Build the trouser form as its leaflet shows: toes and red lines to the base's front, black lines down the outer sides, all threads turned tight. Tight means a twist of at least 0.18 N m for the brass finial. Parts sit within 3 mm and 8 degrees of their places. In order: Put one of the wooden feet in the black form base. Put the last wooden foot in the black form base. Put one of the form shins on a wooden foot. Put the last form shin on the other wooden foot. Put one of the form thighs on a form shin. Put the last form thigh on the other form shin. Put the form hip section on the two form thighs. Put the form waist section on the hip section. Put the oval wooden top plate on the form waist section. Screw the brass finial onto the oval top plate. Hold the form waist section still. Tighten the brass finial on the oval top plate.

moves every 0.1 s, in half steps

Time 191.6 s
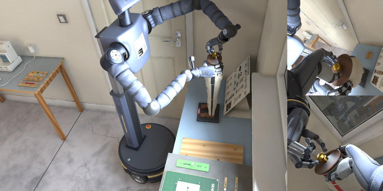C542 R574748577548520585587500451085t515495624i521594626m504595625r488600622l472605601e474744491 L576734582500600500567499425036t515479624i524428625m506428625r490460566l479461559e559670630

L500500500500454500500t500499500i500501500
L502500501500434500500t500497500i500502500m500501500e502508523
L501500503499424502500t500502500i501500500m500499500
L499500502499428502500t500497500i500502500m500501500
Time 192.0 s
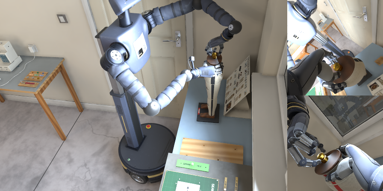C542 R574748577548520585587500451085t515495624i521594626m504595625r488600622l472605601e474744491 L576734582500600500594500465033t515477624i524430625m506428625r490460566l479461559e560672635

L499500502500442500500t500501500i500499500m500501500e500502536
L500500500500466500500
Li500499500
hold
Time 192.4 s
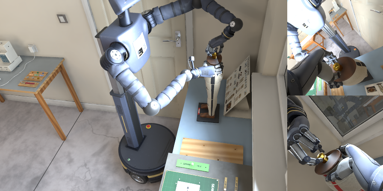C542 R574748577548520585587500451085t515495624i521594626m504595625r488600622l472605601e474744491 L576734582500600500599500486033t515477624i524429625m506430625r490460566l479461559e560672639

hold
Lt500498500i500502500m500502500
Lt500494499i499504499m500503499
Lt500498500i500503500m500502500
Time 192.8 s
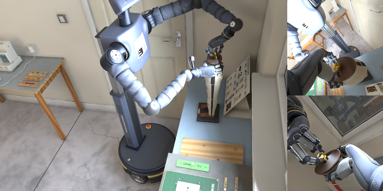C542 R574748577548520585587500451085t515495624i521594626m504595625r488600622l472605601e474744491 L576734582500600500599500486027t515474623i523432625m506432624r490460566l479461559e560672639

Lt500492501i500510501m500509501
Lt500491501i500510501m500510501
Lt500494500i500503499m500502500
L500502500t501484494i498508496m500506496r500500499l500500499
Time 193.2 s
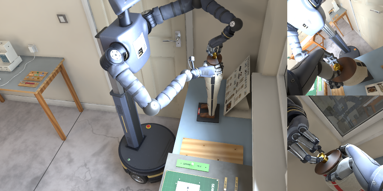C542 R574748577548520585587500451085t515495624i521594626m504596625r488600622l472605601e474744491 L576733582500600500599500486022t515472625i524435626m506435626r490460566l479461559e560672640

Lt503469486i497516493m500513492r500500497l500500497
Rt499532500i500481500r501495501 Lt505461480i497522491m499519490l501500497
Lt505462482i497521492r500500497
L498498499500510500500t505462481i496522491m499520491r500500497l501499498
